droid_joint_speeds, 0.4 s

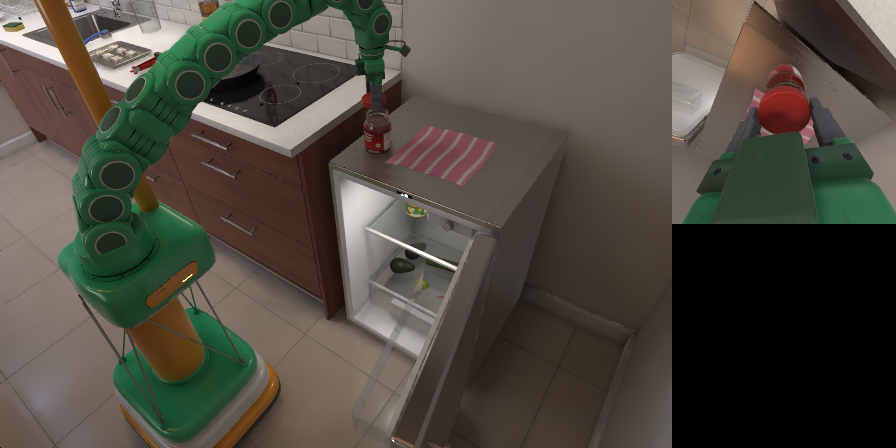R joints -71 19 1 6 -1 32 -155, 313 734 1022, 0 0 -100, -71 71 0, 71. Camera 995 -222 1601, -51 55 -67, 78 62 -9

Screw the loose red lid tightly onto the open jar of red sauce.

[0.01, 0.01, 0.00, -0.01, 0.00, -0.01, 0.00, 0.35]
